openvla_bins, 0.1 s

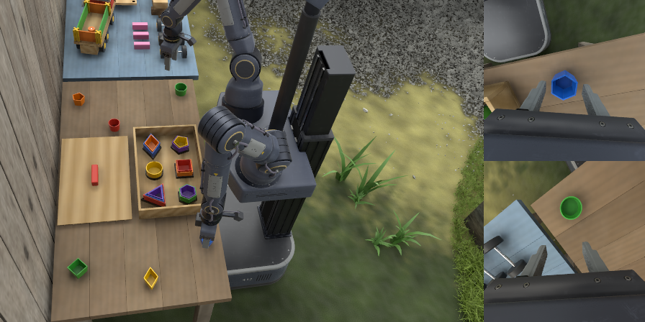R -289 -403 1921, -14 60 79, -30 73 -61, 59. L -115 249 1567, -14 60 78, -11 78 -62, 61. Base. Camera 1439, 14 -60 -79

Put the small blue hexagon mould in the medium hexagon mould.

128 128 128 128 128 128 137 128 128 128 128 128 128 90 128 128 128
